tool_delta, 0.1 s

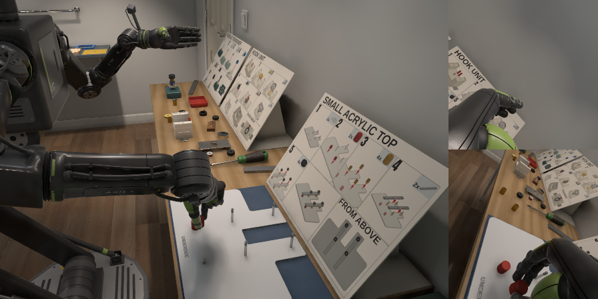R -54 467 561, 2 100 7, 10 -7 99, 12, tips 15 32 124, 24 59 125, 6 60 125, -10 43 56, -22 42 51. L -136 177 1143, 64 -7 -76, -76 4 -65, 96, tips 15 12 123, 21 -106 124, 4 -106 125, -13 -107 122, -28 -104 102. Base. Camera 544, 0 47 88, 100 0 0

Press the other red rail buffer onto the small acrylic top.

R488455508501500500488t500511497i499496499m500494498r499500500l501499501 L500500500500500500500 B500500500
